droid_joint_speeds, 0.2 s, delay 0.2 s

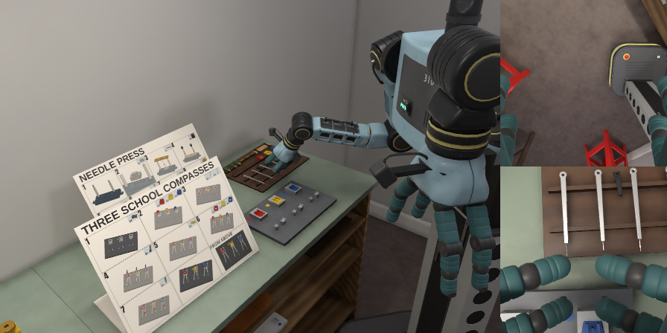R joints -21 4 14 123 -11 -80 133, 362 -404 86, 30 -40 -87, -79 -61 0, 15, tips 19 -16 109, 19 16 109, -19 16 109, -19 -16 109. L joints 20 120 -6 105 -59 97 -80, 352 448 468, 0 0 -100, 0 -100 0, 112, tips 19 66 131, 19 -66 131, -19 -66 131, -19 66 131. Torso joints 794. Base. Camera 622 794 814, -12 -85 -51, -98 17 -5

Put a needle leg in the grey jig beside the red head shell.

[0.00, -0.01, -0.01, 0.01, -0.01, -0.01, 0.00, 0.86, 0.000, 0.000, 0.000, 0.000, 0.000, 0.000, 0.000, 0.000, 0.000, 0.000, 0.000, 0.000, 0.00, 0.00, 0.00, 0.00, 0.00, 0.00, 0.00, 0.00, 0.000, 0.000, 0.000, 0.000, 0.000, 0.000, 0.000, 0.000, 0.000, 0.000, 0.000, 0.000, 0.000, 0.000, 0.000, 0.00]
